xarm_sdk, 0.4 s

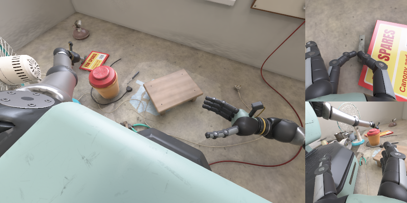R 361 -71 289, -23 97 -7, 95 21 -25, 126, tips 0 -75 145, 23 74 147, 0 74 147, -23 74 147. L 536 862 38, 54 40 -74, 43 -89 -16, 0, tips 0 12 144, 23 -96 135, 0 -6 146, -23 -94 136. Camera 111 31 717, 44 22 -87, 45 -89 0
right.set_servo_cartesian([360.6, -71.1, 289.1, -105.7, -75.1, 28.7])
right.set_gripper_position(850)
right.move_thumb(0.0, -75.3, 145.1)
right.move_index(23.0, 73.6, 146.7)
right.move_middle(0.0, 73.6, 146.7)
right.move_ring(-23.0, 73.6, 146.7)
left.set_servo_cartesian([535.8, 862.5, 37.5, -167.5, -40.8, 17.8])
left.set_gripper_position(0)
left.move_thumb(0.0, 11.6, 144.0)
left.move_index(23.0, -95.6, 135.3)
left.move_middle(0.0, -6.1, 145.8)
left.move_ring(-23.0, -94.4, 135.9)

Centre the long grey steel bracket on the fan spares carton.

right.set_servo_cartesian([360.6, -71.2, 288.8, -105.6, -75.1, 28.6])
left.set_servo_cartesian([540.5, 854.0, 32.9, -167.6, -40.8, 17.8])
left.set_gripper_position(145)
left.move_thumb(0.0, 20.7, 145.3)
left.move_index(23.0, -101.0, 130.1)
left.move_middle(0.0, -18.4, 147.2)
left.move_ring(-23.0, -102.5, 129.3)
